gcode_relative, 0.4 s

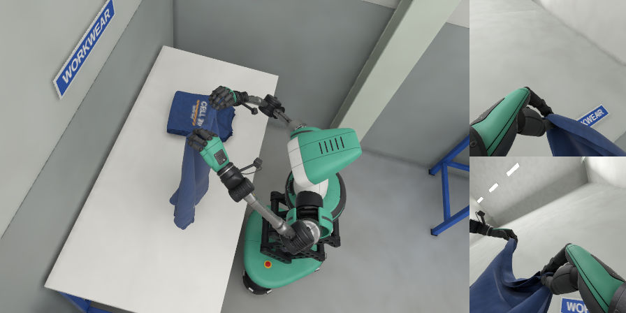R 522 -109 1398, 57 82 6, -3 -5 100, 0, tips 14 39 124, 21 49 125, 6 49 126, -13 47 122, -28 49 109. L 564 173 1605, 71 -63 -33, -26 20 -95, 0, tips 15 -37 126, 21 -52 126, 9 -52 127, -12 -47 122, -28 -49 109. Base. Camera 509 869 2623, -6 -53 -85, -99 -9 12

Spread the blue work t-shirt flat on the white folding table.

T1 G91 G1 X1.8 Y-28.1 Z58.6 A-5.1 B4.1 C-3.0 S0.0
T2 G91 G1 X-2.7 Y10.9 Z-4.1 A0.2 B0.4 C1.6 S0.0
